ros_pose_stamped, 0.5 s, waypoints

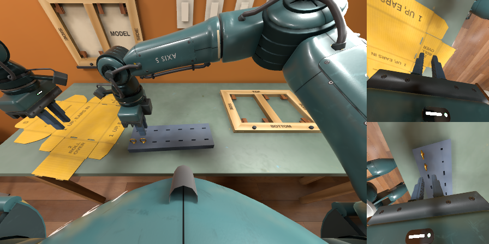R 371 135 902, 1 0 -100, 100 6 1, 20. L 366 377 940, 1 0 -100, -100 -5 -1, 20. Base. Head 0 47. Camera 109 0 1217, 68 0 -73, 0 -100 0
right_pose: {position: {x: 0.3713, y: 0.1350, z: 0.9020}, orientation: {x: 0.687, y: 0.727, z: 0.005, w: 0.005}}
right_gripper: {position: 0.0200}
left_pose: {position: {x: 0.3660, y: 0.3769, z: 0.9395}, orientation: {x: -0.725, y: 0.689, z: -0.004, w: 0.001}}
left_gripper: {position: 0.0202}
base: {forward: 0.0000, left: 0.0000, turn_left: 0.000}
head: {pan: 0.000, tilt: 0.822}

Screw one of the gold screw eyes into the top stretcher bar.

right_pose: {position: {x: 0.3706, y: 0.1356, z: 0.9020}, orientation: {x: 0.687, y: 0.727, z: 0.008, w: 0.009}}
left_pose: {position: {x: 0.3665, y: 0.3764, z: 0.9401}, orientation: {x: -0.723, y: 0.691, z: -0.004, w: 0.000}}
base: {forward: -0.0009, left: 0.0138, turn_left: 0.000}
